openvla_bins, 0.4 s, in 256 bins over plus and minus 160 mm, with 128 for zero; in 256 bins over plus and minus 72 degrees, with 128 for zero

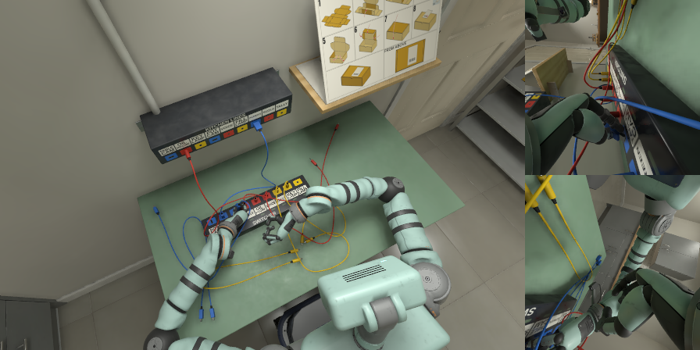R 5 175 854, -82 6 56, -25 86 -45, 13, tips 14 21 91, 14 58 92, 5 36 62. L -93 136 993, -22 -22 95, -80 59 -6, 0, tips -3 -41 99, 18 -36 103, 4 -55 110. Base. Camera 1806, -3 -47 -88

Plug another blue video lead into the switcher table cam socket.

127 128 128 128 128 128 42 128 128 128 128 128 128 128 128 128 126 127 124 128 128 128 0 127 130 131 129 125 131 128 128 128 128 128 128
